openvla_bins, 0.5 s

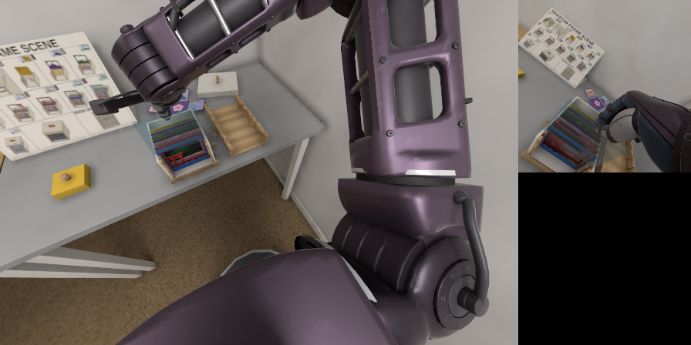R -212 -131 392, -17 41 90, -45 -84 30, 0, tips 13 36 104, 20 44 105, 5 45 105, -8 35 48, -18 34 43. Base. Camera 500, 0 -52 -85

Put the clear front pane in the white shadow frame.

128 133 138 129 129 130 0 128 128 128 128 128 128 128 128 128 128 128 128 128 128 128 128 128 128
